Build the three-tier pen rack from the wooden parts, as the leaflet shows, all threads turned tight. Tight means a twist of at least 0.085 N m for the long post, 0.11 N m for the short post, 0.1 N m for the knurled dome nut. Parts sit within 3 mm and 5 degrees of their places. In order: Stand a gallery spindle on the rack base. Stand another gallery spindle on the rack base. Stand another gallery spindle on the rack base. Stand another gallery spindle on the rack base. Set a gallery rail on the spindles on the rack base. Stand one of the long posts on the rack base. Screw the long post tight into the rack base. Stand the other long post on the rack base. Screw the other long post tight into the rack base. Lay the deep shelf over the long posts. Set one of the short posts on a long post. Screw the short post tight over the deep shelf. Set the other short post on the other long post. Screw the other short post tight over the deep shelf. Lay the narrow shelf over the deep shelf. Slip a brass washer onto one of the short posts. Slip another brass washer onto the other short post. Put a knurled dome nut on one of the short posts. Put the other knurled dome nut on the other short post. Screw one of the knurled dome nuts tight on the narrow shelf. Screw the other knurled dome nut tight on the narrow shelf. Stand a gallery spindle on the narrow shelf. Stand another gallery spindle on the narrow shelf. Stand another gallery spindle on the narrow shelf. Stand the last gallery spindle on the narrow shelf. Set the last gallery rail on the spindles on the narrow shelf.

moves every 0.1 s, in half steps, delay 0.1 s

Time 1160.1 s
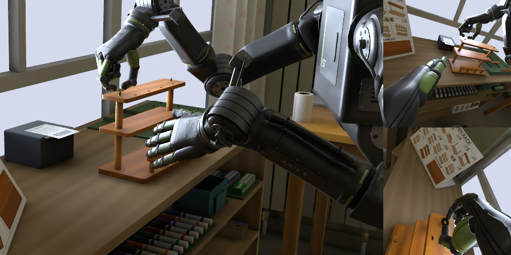C515 R464569580500600500426500433006t518532607i519560608m506545565r490541558l479541553e523567639 L514576513535557574592493462030t556396574i527356597m504346602r482355598l460377585e586575446

R501502501
hold
R503502503
R503504503
hold
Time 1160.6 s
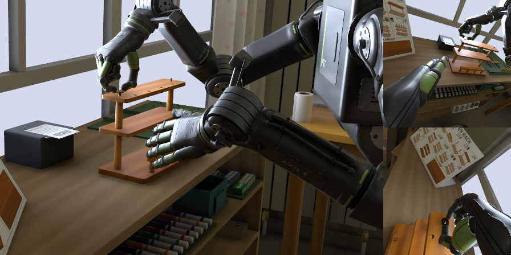C515 R464569580500600500426500433006t518532606i519560608m506545565r490541558l479541553e523568639 L514576513535557574592493462030t556396574i527356597m504346602r482355598l460377585e586575446

hold
hold
R501502501
R501506501
R503506503t499503499r499501499
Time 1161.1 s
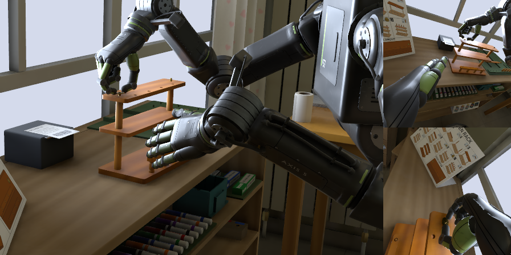C515 R464571580500600500426500433006t518532606i519560608m506545565r490541558l479541553e523568639 L514576513535557574592493462030t556396574i527356597m504346602r482355598l460377585e586575446

R501504504t499502499i500496498r500501499
Rt500501500i500499500r500501500
Rt500499500i500501500r500499500
Rt500496500i500504500
Rt500494500i500506500
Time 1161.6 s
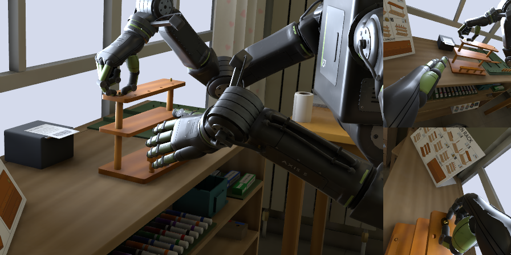C515 R464571580500600500426499433008t518530606i519562607m506545565r490541558l479541553e524568639 L514576513535557574592493462030t556396574i527356597m504346602r482355598l460377585e586575446

R501500501t499490501i498512500m500499504r500499504l500499502
Rt499490501i498512500m500500506l501498503
Rt499491501i498510500m500500506l500499505
Rt499494500m500500505r500500502
R503496503t499498500i499503501m500499504r500500505l500500504
